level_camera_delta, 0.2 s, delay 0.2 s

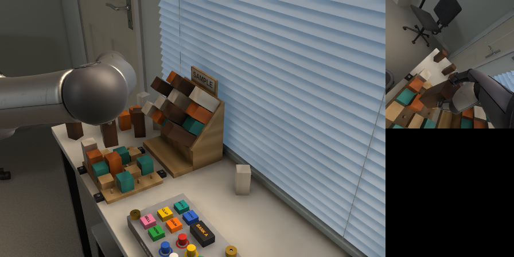R -226 481 861, 1 100 1, -38 -1 93, 31, tips 13 16 104, 20 60 105, 6 60 105, -8 36 46. Base. Camera 1390, 0 51 86, 100 0 0

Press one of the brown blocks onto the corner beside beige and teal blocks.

R508528415500482500486t501515497i499492498m500492498r500500500 B500500500
